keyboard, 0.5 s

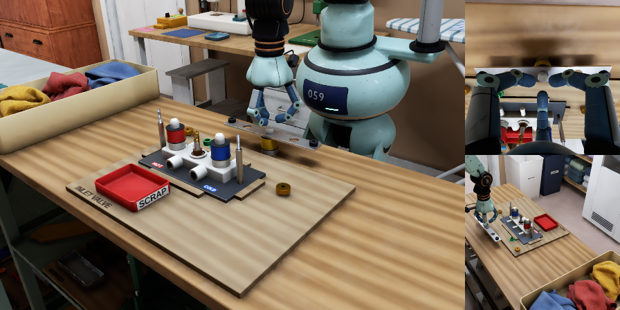R 66 364 840, 0 100 0, 35 0 -94, 23, tips 0 -20 132, 17 9 132, -17 10 132. Base. Camera 436, -2 46 89, 100 4 0

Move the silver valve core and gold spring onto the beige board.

> r9 e1 thumb 0 -1 1 index 1 1 1 middle -1 1 2
